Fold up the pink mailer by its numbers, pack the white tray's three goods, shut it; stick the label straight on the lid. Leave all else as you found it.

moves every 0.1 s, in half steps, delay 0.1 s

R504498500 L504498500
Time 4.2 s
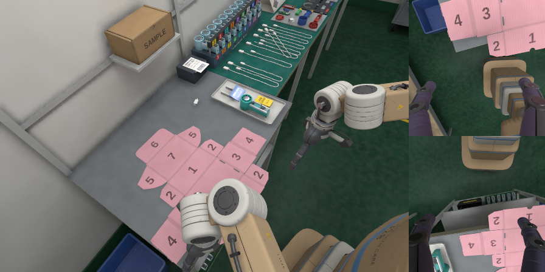C555 R568667349500600500427500431126t500426646i500574647e626598339 L491661279500600499573501569126t500575646i500426647e522597233

R504494500 L504494500
R504484500e491494501 L504482500e502488506
R503470498e489482505 L503468498e503472505
R503456498501500502500e488470503 L503456498e503460505
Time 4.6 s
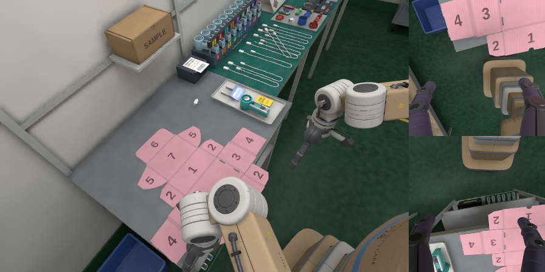C555 R568665349500600500427500431126t500426646i500574647e626598339 L491659279500600500573500569126t500575646i500426647e523596233

R504448500e487466494 L503448498e508456512
R503442501e487464487 L503442501e514454515
R503448501e485466488 L503446501e511456514
R503454498e488466493 L504452500e505458508
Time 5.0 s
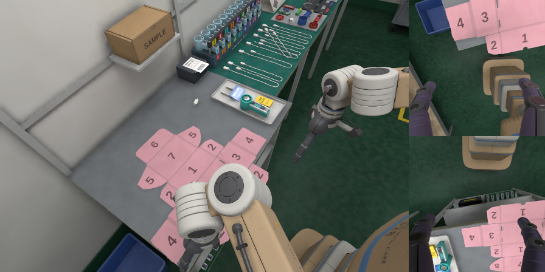C555 R568653349500600500427500431126t500426646i500574647e624590338 L491648279500600500573500569126t500575646i500426647e525586234

R503456498e491466496 L504456500e502460506
R504458500e491466496 L503456501e500460507
R503456501e491464494 L503454501e501460509
R503454501e493462493 L503452501e501460509
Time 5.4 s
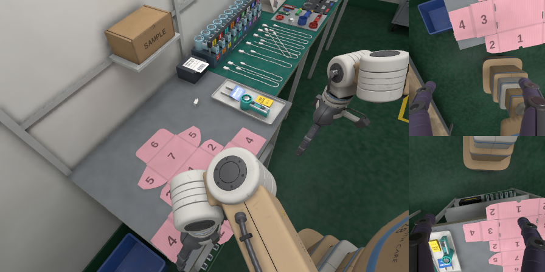C555 R568644349500600500427500431126t500426646i500574647e623582338 L491639279500600500573500569126t500575646i500426647e526576235

R504456500e494462494 L503454498e500460507
R504458500e495464496 L504456500e500462507
R504458500e494464494 L503456501e501462509
R504460500e494462499 L503460501e499462506
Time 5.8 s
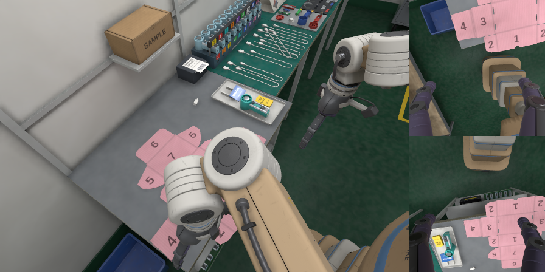C555 R568635349500600500427500431126t500426646i500574647e623573337 L491629279500600500573500569126t500575646i500426647e526568236

R504472500e497468507 L504472500e490466499
R504486500e497482507 L504486500e491482501
hold
hold
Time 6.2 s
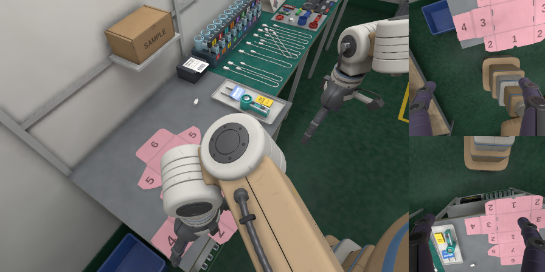C555 R568630349500600500427500431126t500426646i500574647e623566338 L491625280500600499573501569126t500575646i500426647e525561235

R504496500500500500500
hold
hold
B502500502
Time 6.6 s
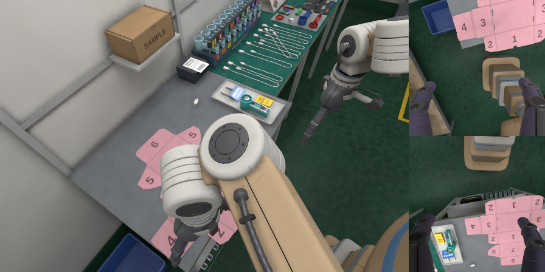C555 R568630349500600500427500431126t500426646i500574647e623566337 L491625280500600499573500569126t500575646i500426647e525561235

B508500505
B516501510
B523501514
B529501518
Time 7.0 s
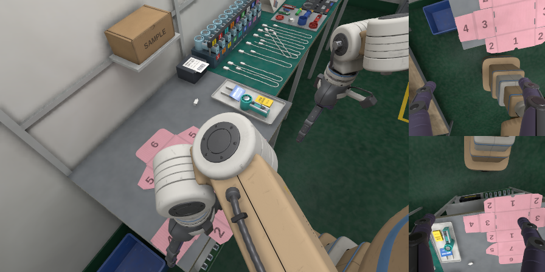C555 R563630351500600500429500430126t500426646i500574647e619566340 L488625280500600499571501570126t500575646i500426647e523561236

B534501522
B539502525
B542502527
B542502527
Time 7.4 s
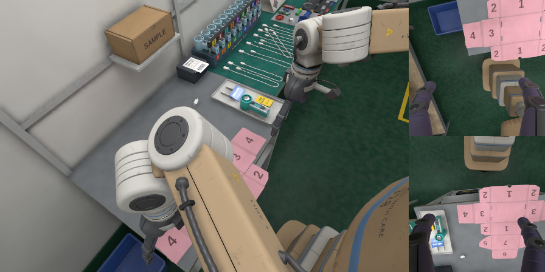C555 R546630357500600500434500425126t500426646i500574647e603566349 L476625282500600499566501575126t500575646i500426647e514561240

B542502527
B540502525
B537502523
B533502521
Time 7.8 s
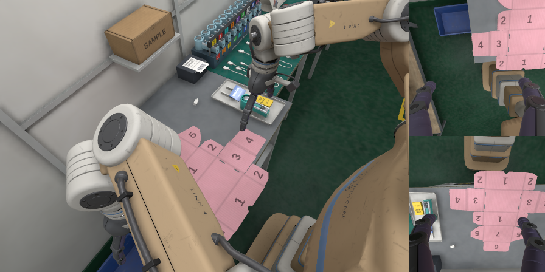C555 R526630363500600500440500420126t500426646i500574647e584566360 L461625282500600499560500580126t500575646i500426647e503561243

B528501518
B521501514
B514501508
B506500503
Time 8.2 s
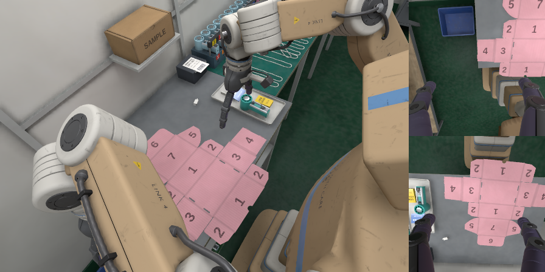C555 R513630366500600500444500417126t500426646i500574647e570566366 L452625282500600499557500582126t500575646i500426647e496561245

hold
hold
hold
hold
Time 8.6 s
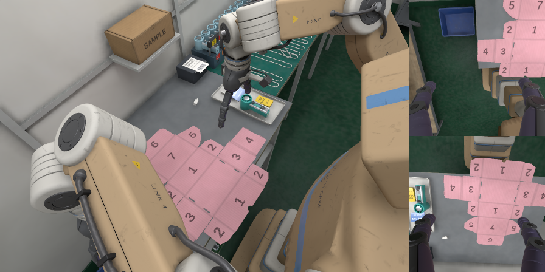C555 R513630366500600500444500417126t500426646i500574647e568566367 L453625282500600500556501583126t500575646i500426647e495560246

hold
hold
hold
E499500
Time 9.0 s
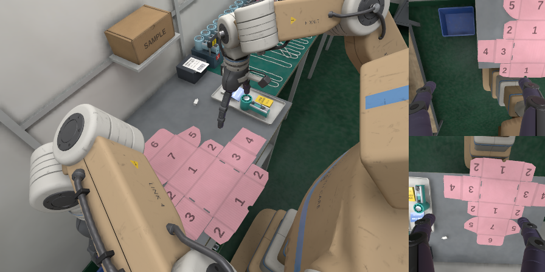C555 R512630366500600500444500417126t500426646i500574647e568566367 L452625282500600499556501583126t500575646i500426647e495561246

E485502
E463504
E444506
E444506
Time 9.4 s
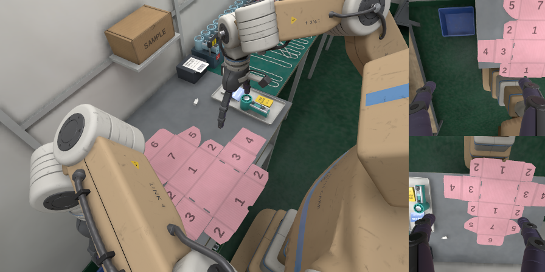C555 R512630366500600500444500417126t500426646i500574647e568566367 L452625282500600499556500583126t500575646i500426647e495561246

hold
hold
hold
hold
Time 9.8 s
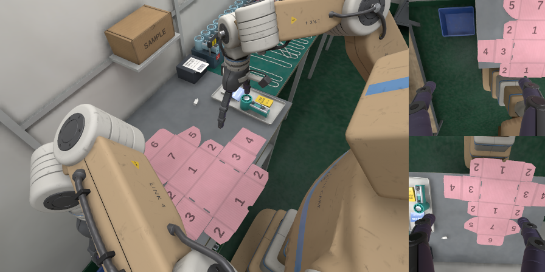C555 R512630366500600500444500417126t500426646i500574647e568566367 L452625282500600499556501583126t500575646i500426647e495561246

hold
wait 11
R505528514503492501500e501506526 L506524520504466492500e482514505
R505556525504486502500 L510550539508432483500e464530498
R504568531504484502500 L511562548510420479500e449540489
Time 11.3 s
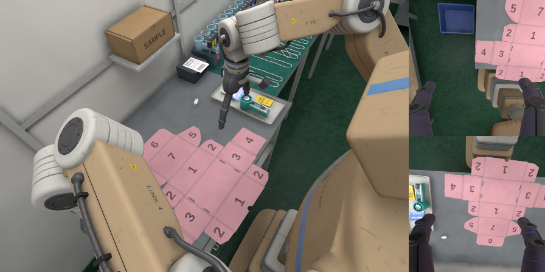C555 R513634368500600502447502415126t500426646i500574647e568566369 L453629285504600502542497591126t500575646i500426647e493561246

R502568528502482503500 L511562548511418478500e440552476
R500566522502482506500 L513560544513418479500
R498566518501484509500 L515560543513418479500
R494568516501486512500 L513558544513418479500
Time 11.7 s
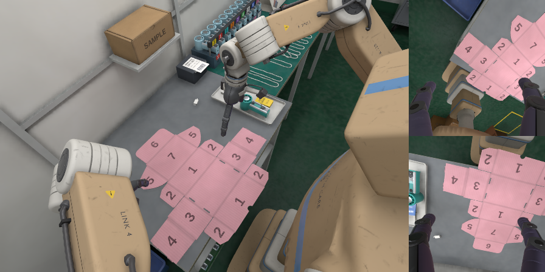C555 R512649374497600503458502409126t500426646i500574647e568572382 L455642295514598515483488598126t500575646i500426647e482572241

R492570513500486514500 L512560545513416479500
R490570510498488516500 L513560547511418480500
R487568506498488518500 L514560546511418480500
R485568503496490522500 L514560546513418479500
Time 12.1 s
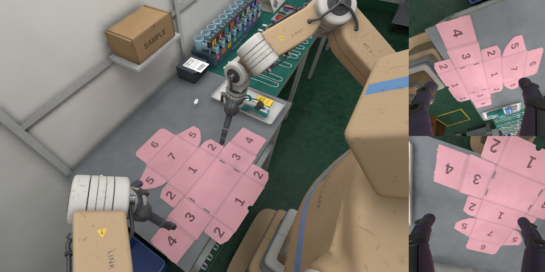C555 R509665376487599502467498406126t500426646i500574647e568580392 L457656306514594532429487569126t500575646i500426647e472586233

R484570501496494527500 L514560546513416479500
R483568500494498531500 L514560546513418479500
R481568501492500534500e514558546 L515562548511416478500
R482562502493506536500 L515562548511418478500
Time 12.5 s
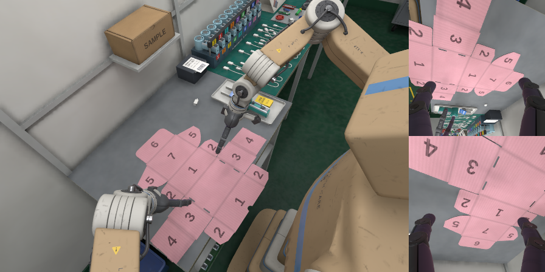C555 R505678376471596499472490404126t500426646i500574647e570591402 L459667315506589544403495523126t500575646i500426647e466600230

R488556503494510533500 L517562546513418479500
R496548498496508522500 L519566545511420480500
R502542492498502511500 L520568544509426482500e496544561
R504540488 L522570536509440484500e498542557
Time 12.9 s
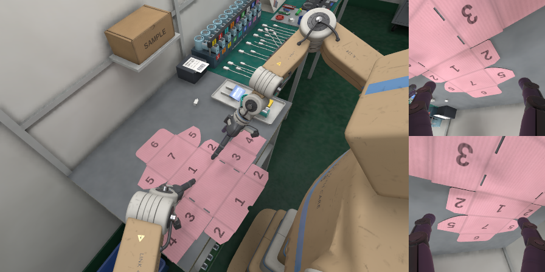C555 R501692376450587497471479407126t500426646i500574647e573602409 L462683326489586550410513458126t500575646i500426647e464611236

R504538488498498501500 L522570526507458488500
R502530489 L522564514503478493500
R504530488 L522560507499490496500
R504516492 L513532501
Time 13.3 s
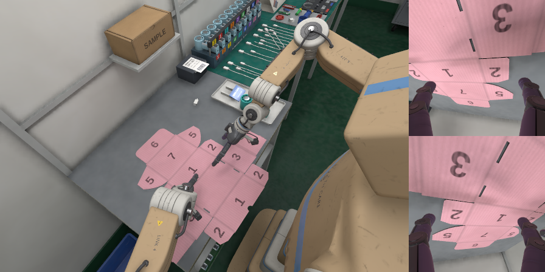C555 R501699374449586495472478407126t500426646i500574647e571609409 L466697331482585549425521437126t500575646i500426647e464620246

L506510498
hold
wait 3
R502496499 L502494499
L503494498
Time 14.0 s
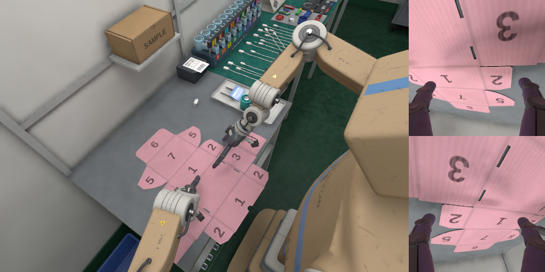C555 R501701373449586495472478406126t500426646i500574647e570611409 L467701332482585549426521436126t500575646i500426647e464623248

hold
R502496499
hold
hold
R503514498 L503512501
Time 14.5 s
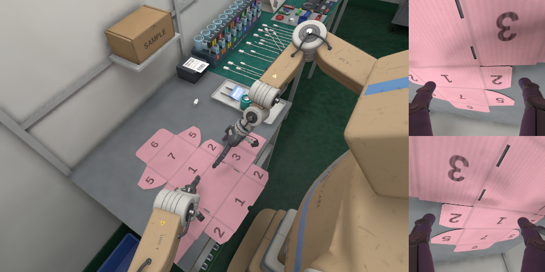C555 R501701373449586495472478407126t500426646i500574647e570611409 L467701331482585549426521436126t500575646i500426647e464623248

R504528499 L503528501
R503528501 L502528499
R503520501 L500520500
R502508499
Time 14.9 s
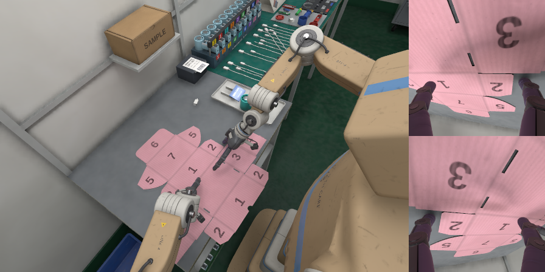C555 R501706373449586495472478406126t500425646i500574647e570614409 L467706332482586549426521436126t500575646i500426647e464626248

R502508499499500498500 L502504499
R503506501 L502504499
Re501502502
hold
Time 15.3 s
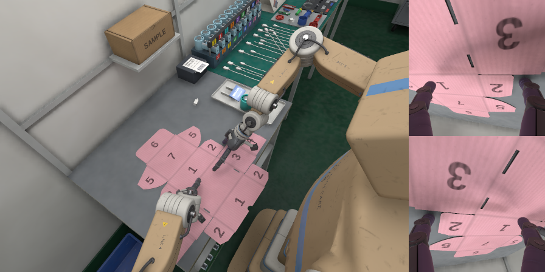C555 R501706373450586497472480406126t500425646i500574647e568615408 L467707332481585548426520436126t500575646i500426647e465627249

hold
R507502488494498499500 L512500499
R511500480494496499500 L523498499501502494500
R519500478493496497500t500502501 L533498492498504494500t500498501
